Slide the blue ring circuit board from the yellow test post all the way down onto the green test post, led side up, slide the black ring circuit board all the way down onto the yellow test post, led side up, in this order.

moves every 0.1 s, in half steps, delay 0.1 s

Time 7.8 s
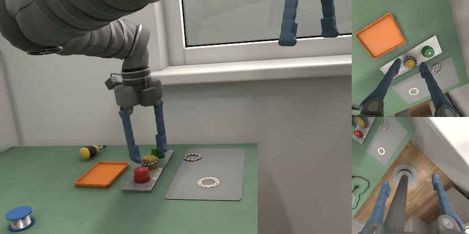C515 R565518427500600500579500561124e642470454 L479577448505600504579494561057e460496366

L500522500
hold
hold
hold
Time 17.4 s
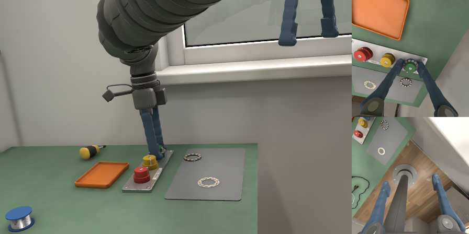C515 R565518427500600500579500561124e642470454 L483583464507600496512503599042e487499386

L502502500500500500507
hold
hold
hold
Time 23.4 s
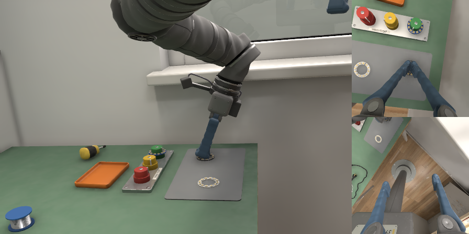C515 R581506413500600500579500561124e651464452 L511585460463593508521500598000e491496389

L549506489
L543506490
L521506496
L528506493
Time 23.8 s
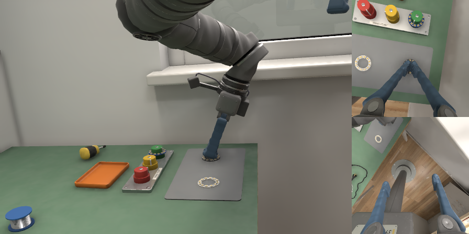C515 R581506413500600500579500561124e651464452 L515585459464593508521500598000e493496390

L547506489
L540506491
L521506496
L530506493
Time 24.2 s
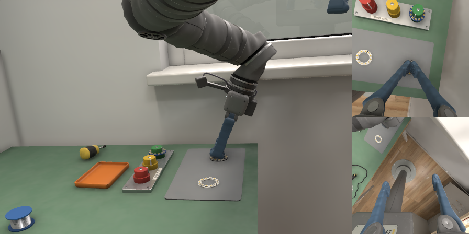C515 R581506413500600500579500561124e651464452 L519585458463593508521500598000e495496390

L551506487
L543506490e520510504
L522506494
L525506495
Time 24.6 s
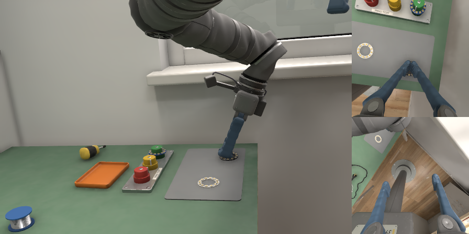C515 R581506413500600500579500561124e651464452 L524585457463592508521500598000e498496391

L547506489
L540506491
L521506496
L528508493
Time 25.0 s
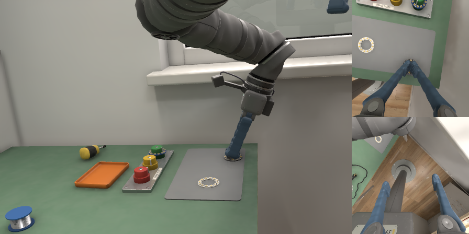C515 R581506413500600500579500561124e651464452 L528585456463593508521500598000e500496392

L547508489
L543508490
L521506496
L525508495
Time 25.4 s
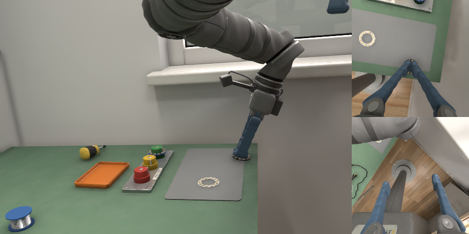C515 R581506413500600500579500561124e651464452 L533585455463593508522500598000e502496393

L542508492
L536508493
L511506498
L496506499
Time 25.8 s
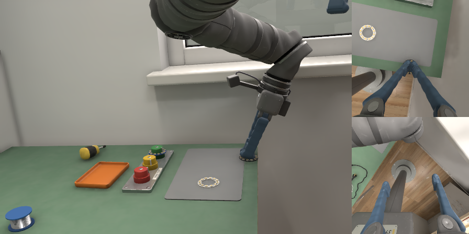C515 R580506413500600500579500561124e651464452 L537585454463593508521500598000e505497393

hold
hold
L494504501
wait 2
L498504500
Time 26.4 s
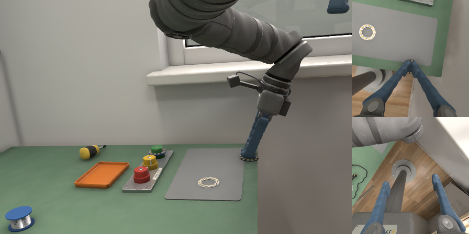C515 R581506413500600500579500561124e651464452 L537585454464593508522500598000e505497393

L504504499
L509502498
L515502497
L519502496
L517502495
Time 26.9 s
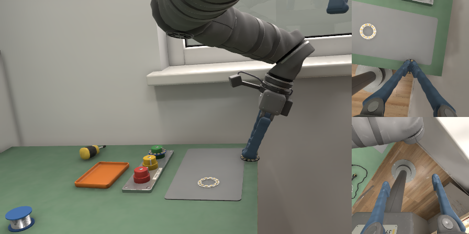C515 R580506413500600500579500561124e651464452 L538585454463593508522500598000e505496393

L515502497
L515500497
hold
hold
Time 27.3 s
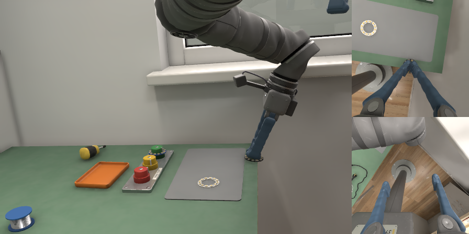C515 R581506413500600500579500561124e651464452 L540585453463593508521500598000e507497394

L496498501
L489496502
L487488504e486498497
L489480502500500498540
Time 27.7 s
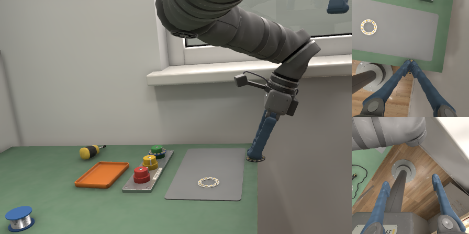C515 R581506413500600500579500561124e651464452 L540585453463593508521500598000e507496394

L498480502496500487540
L508484500495500475540
L517490497491500460540
L522492494489500451525
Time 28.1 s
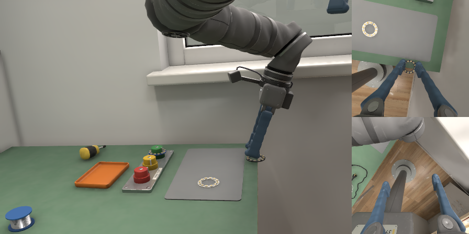C515 R581506413500600500579500561124e651464452 L540582453471595506521500598041e503496393

L523494494489500451500
L525496495490500457500
L527504495493500470500
L527508495
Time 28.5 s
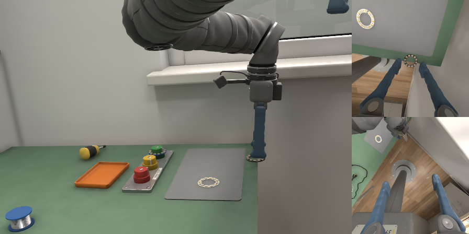C515 R581506413500600500579500561124e651464452 L544581452495600501522500598054e495500389

L522508494
hold
hold
hold
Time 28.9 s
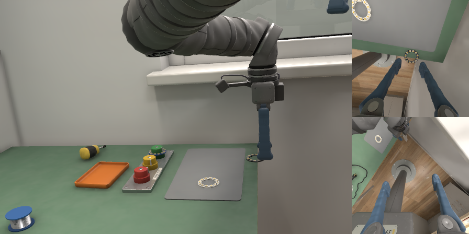C515 R581506413500600500579500561124e651464452 L547582451500600500522500598054e494502388

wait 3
L502512500
L502524500
L502532500
L500532500
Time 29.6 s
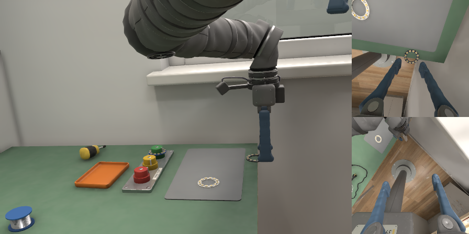C515 R581506413500600500579500561124e651464452 L547584451500600500522500598054e495503388

L500524500
hold
hold
L500500500500500500492
